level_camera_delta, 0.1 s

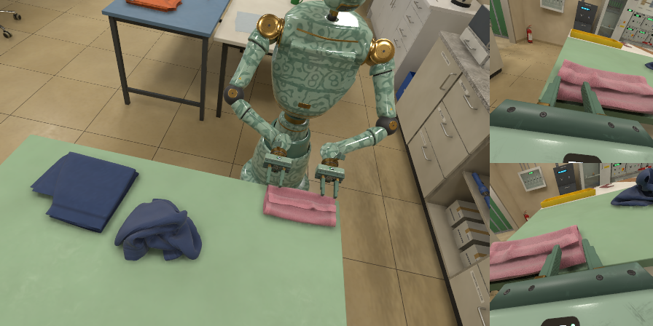R 248 915 738, -16 16 -97, -99 -1 16, 40. L 470 918 708, -15 17 -97, -99 2 16, 40. Base. Camera 1756, 10 74 67, 99 -14 0

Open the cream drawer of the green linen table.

R503497520504500500500 L503497520504500499500 B500500500
